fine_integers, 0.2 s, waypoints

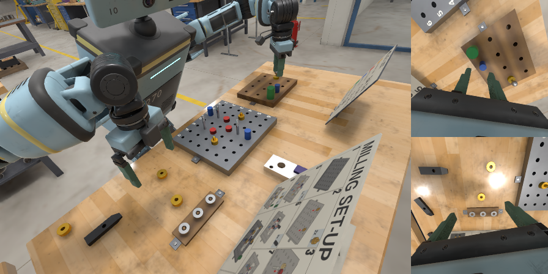R 382 -336 172, 0 0 -100, -1 100 0, 110. L 495 274 128, -1 0 -100, -55 84 0, 38. Base. Camera 691 -524 508, -46 60 -65, 85 50 -15
38155,-33560,17187,-98,31401,54,11000,49534,27448,12751,8969,-30033,-8,3782,0,0,0

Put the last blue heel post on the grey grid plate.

38182,-33585,17172,-98,31405,45,11000,49648,28717,9581,9013,-30022,-123,3782,-6,8,0
